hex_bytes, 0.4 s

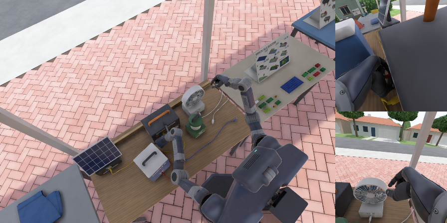R 183 1057 782, -59 80 5, -26 -25 93, 0, tips 15 35 125, 16 58 125, 6 43 74, -10 40 66, -22 39 60. L -246 1391 514, -25 92 30, 83 5 56, 0, tips 14 -37 105, 18 -57 109, 6 -46 63, -10 -43 56, -22 -42 50. Base. Camera 1426, -11 87 49, 99 13 0

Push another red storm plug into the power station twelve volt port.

7FC802800800800800FE480080080080080080080080080080080080080080080080D8087E58D1804859FE6800800800800800800800800800800800800800800800800800800
